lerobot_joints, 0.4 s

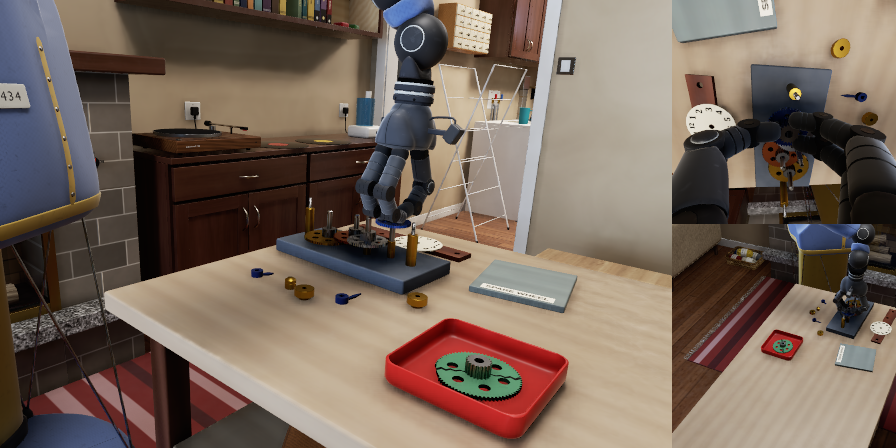R joints 118 16 -121 90 -70 29 -77, 816 -49 86, -6 -3 -100, -54 -84 6, 10, tips 0 -15 158, 15 14 159, -15 21 160. Torso joints 513. Camera 845 -823 278, -15 95 -26, 98 17 4
{"j1.pos": 118.3, "j2.pos": 16.1, "j3.pos": -121.3, "j4.pos": 90.1, "j5.pos": -70.3, "j6.pos": 29.3, "j7.pos": -76.6, "grip.pos": 6, "thumb_x.pos": 0.0, "thumb_y.pos": -14.5, "thumb_z.pos": 157.7, "index_x.pos": 15.2, "index_y.pos": 14.5, "index_z.pos": 158.9, "middle_x.pos": -15.2, "middle_y.pos": 21.1, "middle_z.pos": 160.1, "t1.pos": 512.6}

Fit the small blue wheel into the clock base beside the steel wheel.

{"j1.pos": 117.2, "j2.pos": 16.1, "j3.pos": -121.4, "j4.pos": 90.3, "j5.pos": -69.7, "j6.pos": 28.2, "j7.pos": -76.3, "grip.pos": 0, "thumb_x.pos": 0.0, "thumb_y.pos": -7.7, "thumb_z.pos": 153.7, "index_x.pos": 15.2, "index_y.pos": 12.4, "index_z.pos": 158.2, "middle_x.pos": -15.2, "middle_y.pos": 12.1, "middle_z.pos": 156.1, "t1.pos": 512.6}
